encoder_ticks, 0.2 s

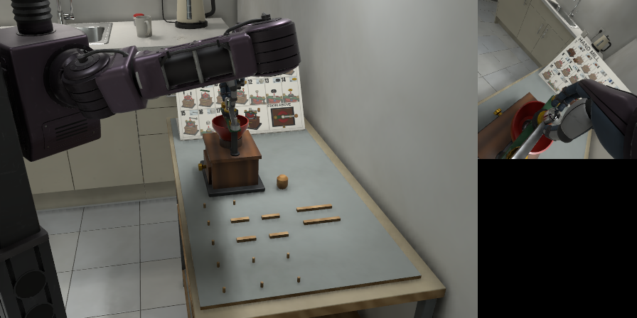R joints 110 49 -112 111 105 -43 -7, 474 -85 239, -1 -1 -100, 45 89 -1, 32, tips 13 17 104, 20 61 105, 5 62 105, -8 34 55, -18 33 49. Torso joints 684. Base. Camera -318 -889 656, 63 62 -46, 70 -72 0
3301,2606,773,3307,3240,1555,1963,32,13,17,104,20,61,105,5,62,105,-8,34,55,-18,33,49,684,0,0,2048

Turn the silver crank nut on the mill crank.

3187,2569,912,3166,3440,1372,1519,22,13,22,104,20,56,105,5,57,105,-8,34,55,-18,33,50,684,0,0,2048
